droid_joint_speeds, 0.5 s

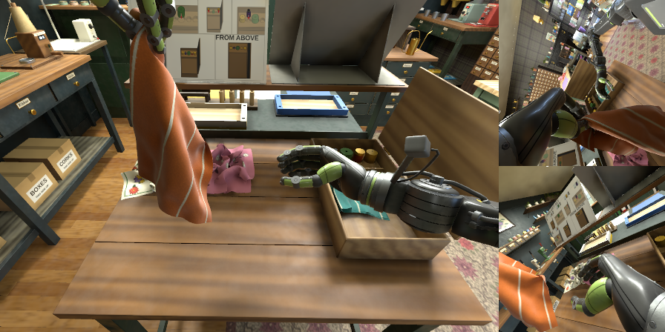R joints 83 69 -92 131 19 -12 147, 437 -59 251, 2 97 -23, 100 -2 2, 40, tips 15 20 124, 21 74 125, 4 75 125, -13 75 122, -28 77 109. L joints 106 37 -45 88 112 -95 -36, 427 131 473, 41 -16 -90, 12 99 -12, 0, tips 16 -39 125, 21 -52 126, 2 -47 125, -13 -47 121, -28 -49 109. Torso joints 357. Base. Head 0 40. Camera 108 14 539, 76 -1 -65, 0 -100 1

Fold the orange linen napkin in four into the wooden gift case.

[0.02, -0.06, 0.00, -0.01, 0.05, 0.04, 0.00, 0.59, 0.000, 0.000, 0.000, 0.000, 0.000, 0.000, 0.000, 0.000, 0.000, 0.000, 0.000, 0.000, 0.000, 0.000, 0.000, -0.10, -0.09, 0.13, -0.14, 0.23, -0.23, -0.59, 1.00, 0.000, 0.000, 0.000, 0.000, 0.000, 0.000, 0.000, 0.000, 0.000, 0.000, 0.000, 0.000, 0.000, 0.000, 0.000, 0.000, 0.000, 0.000, 0.000, 0.00, 0.00]
